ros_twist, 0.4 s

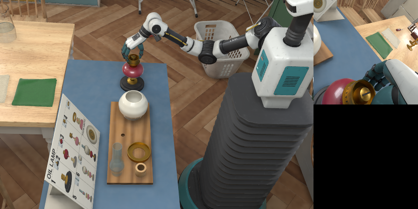R 590 -352 951, 0 -1 -100, 94 35 0, 52, tips 15 13 124, 21 80 126, 4 78 125, -12 79 122, -28 78 109. Base. Camera 638 1062 2121, -10 -68 -73, -99 4 9

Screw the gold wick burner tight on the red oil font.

twist: {linear: {x: -0.001, y: 0.001, z: 0.001}, angular: {x: 0.00, y: 0.00, z: 0.00}}
gripper: {position: 0.034}
thumb: {thumb_x: 0.009, thumb_y: 0.089, thumb_z: -0.029}
index: {index_x: -0.003, index_y: -0.038, index_z: -0.010}
middle: {middle_x: 0.000, middle_y: -0.010, middle_z: -0.005}
ring: {ring_x: 0.000, ring_y: 0.003, ring_z: -0.002}
little: {little_x: 0.000, little_y: 0.006, little_z: 0.000}
cmd_vel: {linear: {x: 0.000, y: 0.000}, angular: {z: 0.000}}
